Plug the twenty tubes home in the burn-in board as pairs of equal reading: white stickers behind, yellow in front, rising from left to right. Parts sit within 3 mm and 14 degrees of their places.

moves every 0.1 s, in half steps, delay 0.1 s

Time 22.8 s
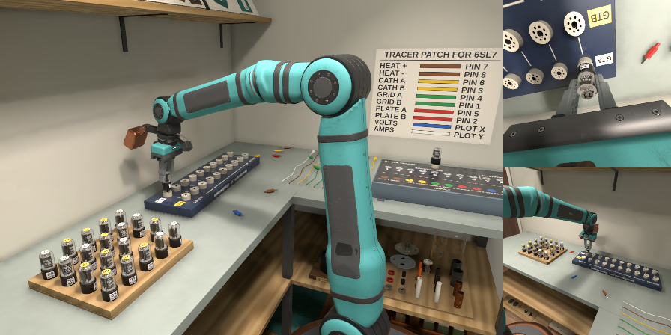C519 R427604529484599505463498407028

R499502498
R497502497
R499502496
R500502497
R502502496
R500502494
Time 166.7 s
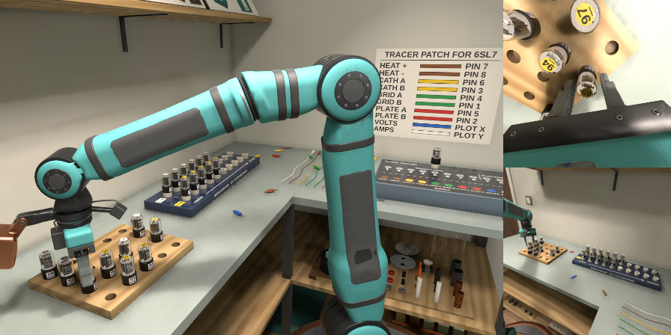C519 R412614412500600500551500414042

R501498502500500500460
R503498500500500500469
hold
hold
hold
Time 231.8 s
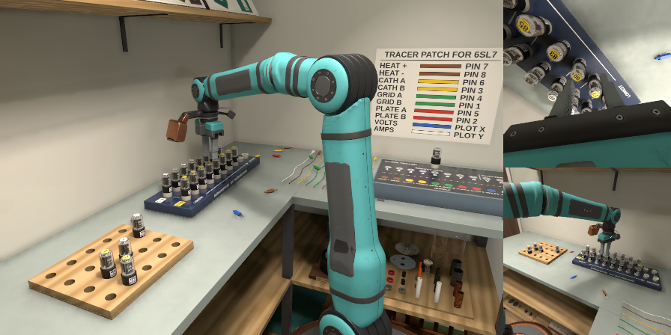C519 R462594552500600500563500422042

R463498381498494501500
R461498380498494501500
R461496380498492501500
R461496380500492500500
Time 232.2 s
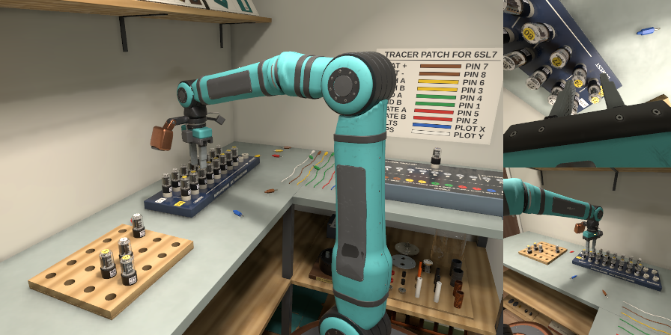C519 R454594530500600500566500425042

R461498380498492501500
R461498380498494501500
R461498380498494501500
R461496380498492501500
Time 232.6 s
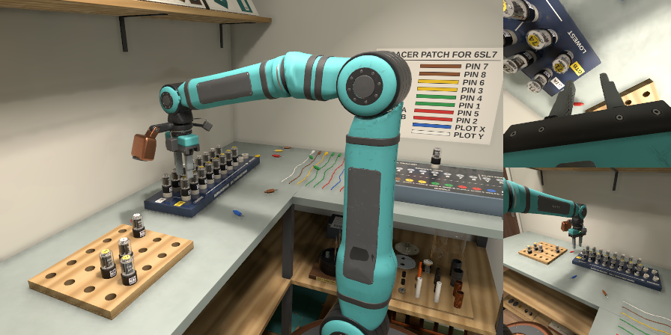C519 R447594507501600500570500429042

R461496380498492501500
R461498380498492501500
R461498380498492501500
R460498381498492501500
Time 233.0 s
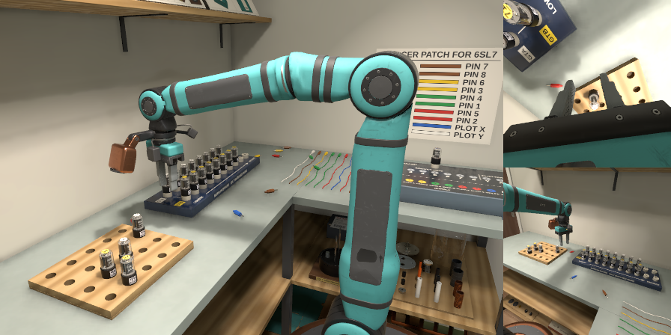C519 R439594484500600501574500432042

R460506381498494501500
R461514383498494501500
R461518383498494501500
R461520383498492501500
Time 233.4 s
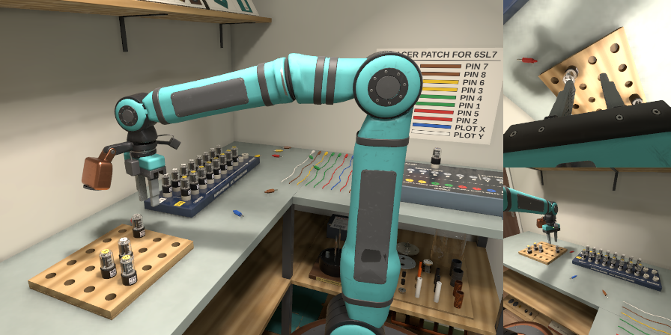C519 R432596462500600501576500436042

R461522383498492501500
R464520388497492500500
R476514420
R487506458
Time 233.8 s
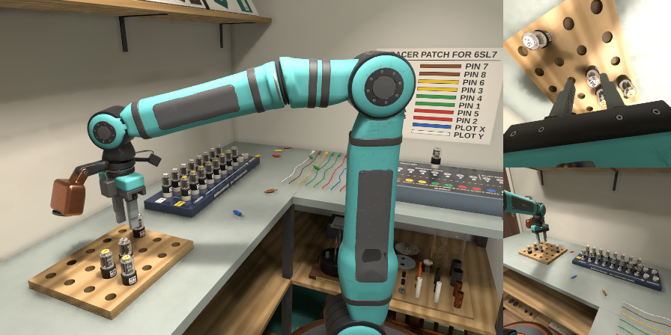C519 R425600441500600501580500440042

R497500487498500501500
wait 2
R500498500
hold
R502514499
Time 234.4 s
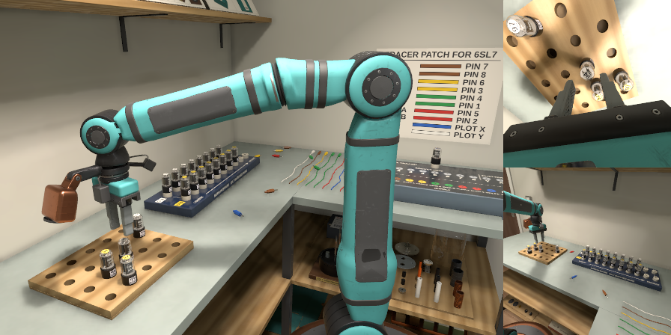C519 R424601437500600500580500440042

R502542499
R503562500
R501562502
R503546500
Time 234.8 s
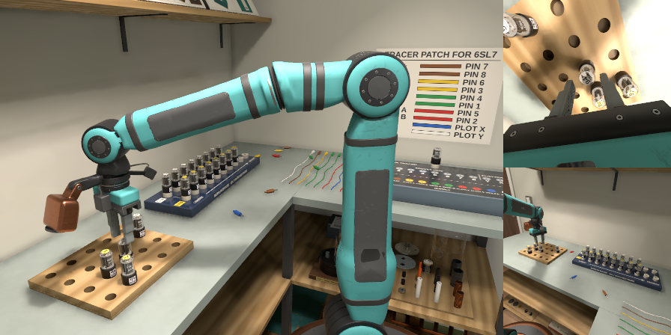C519 R423607437500600500580500440042

R502526499
R502512499
hold
hold
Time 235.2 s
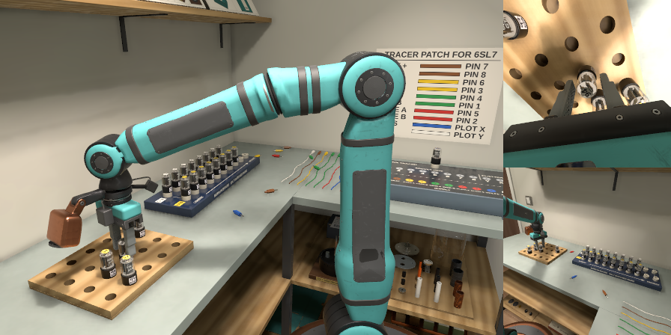C519 R424614437500600500580500440042

R501498502500500500460
R501498502500500500460
R500498500500500500464
hold
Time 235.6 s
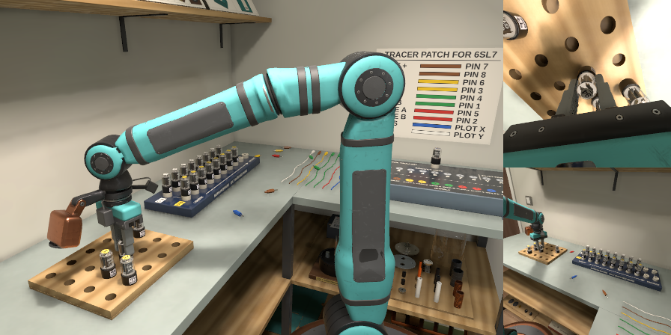C519 R423614437500600500580500440028

hold
R503496500
hold
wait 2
R503472500
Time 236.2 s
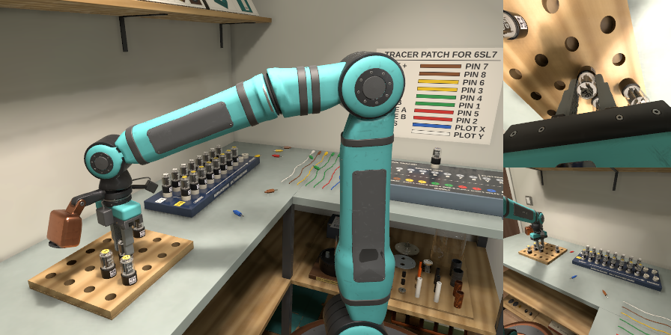C519 R423614437500600500580500440028

R503442500
R503408500
R501392504
R507392529500502500500
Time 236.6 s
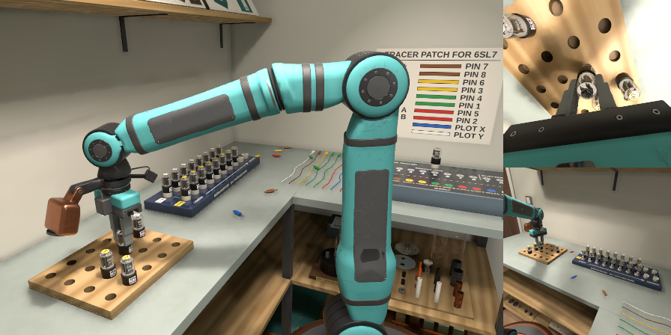C519 R424605437500600500580500440027

R516408558
R525440592500504500500
R529470613
R531490624502504499500
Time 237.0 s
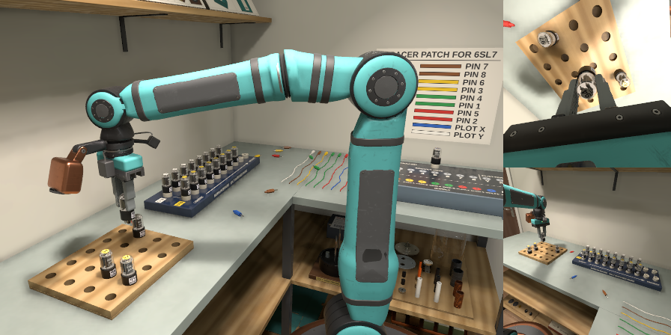C519 R426588447500600500579500439027

R533496626502504499500
R533498626
R533498626503504500500
R531500627503504500500
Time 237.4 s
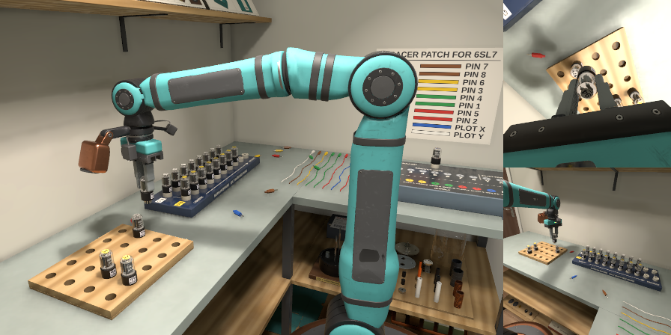C519 R431587470500600499578499437027

R530500625
R530500625502504499500
R533500626
R533498626503504500500
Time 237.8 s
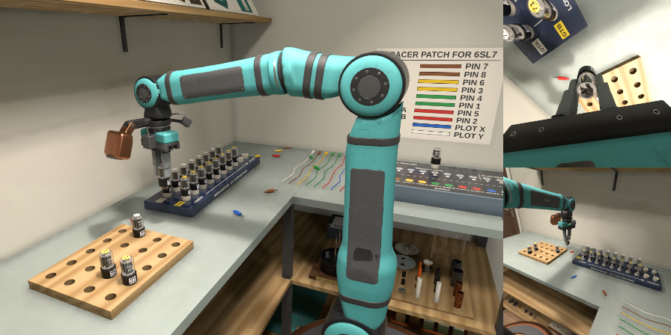C519 R437587494500600499576500435027

R533498626
R531500624503504500500
R531500624
R531500624502504499500
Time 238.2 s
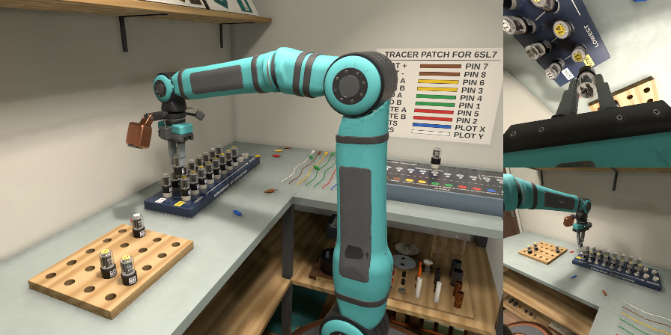C519 R443587518499600499575500434027

R531498627
R531500627502504499500
R531500624
R531500624502504499500
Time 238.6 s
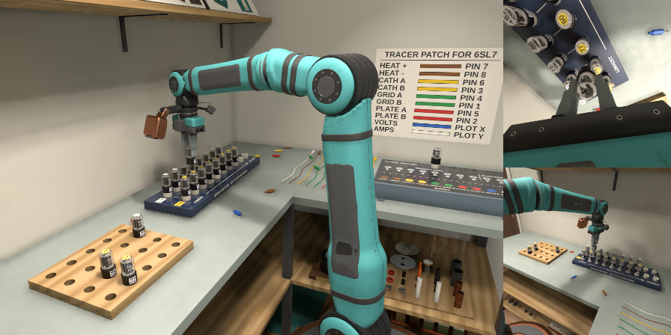C519 R448587542499600499573500432027

R531498624
R531498624502504499500
R531500624503504500500
R531500624503504500500
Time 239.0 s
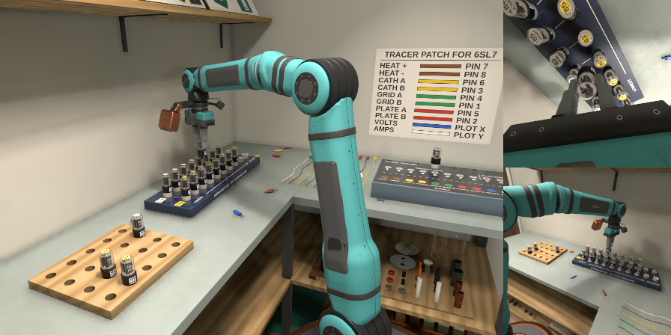C519 R454587566500600499572499430027

R531500624
R531498624502504499500
R531498624
R530498623502504499500
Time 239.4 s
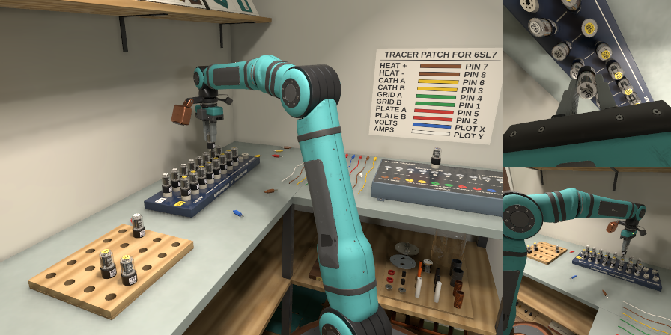C519 R460587590500600499570500429027

R531498621
R531498621503504500500
R532498616
R521498582
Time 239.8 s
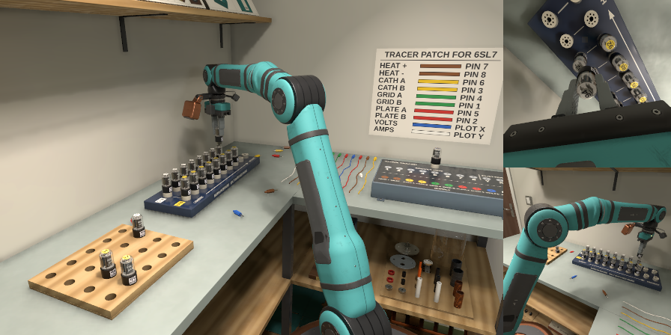C519 R465587614500600499568500427027

R513498542502502499500
R504494510
hold
R502496499
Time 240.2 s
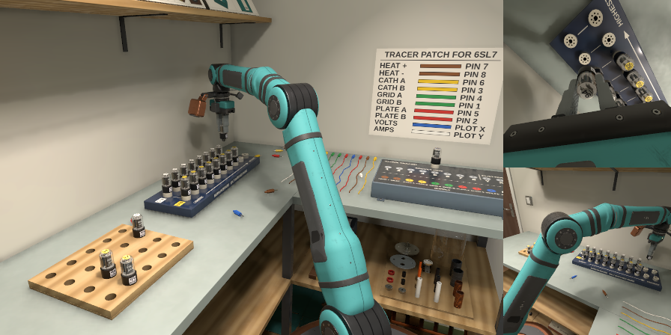C519 R468587625500600500567500426027

hold
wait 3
R502496496
hold
R502494496
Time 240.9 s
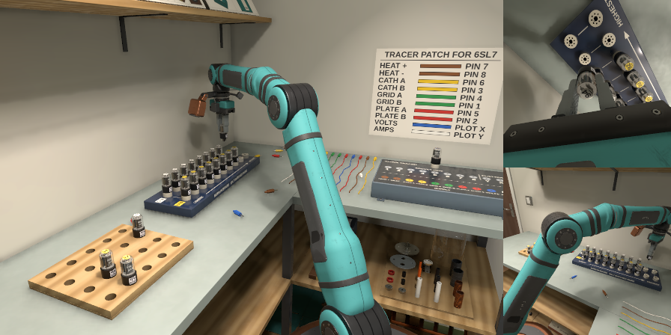C519 R468587625500600500567500426027

hold
hold
hold
R501528502
R502558506500498500500
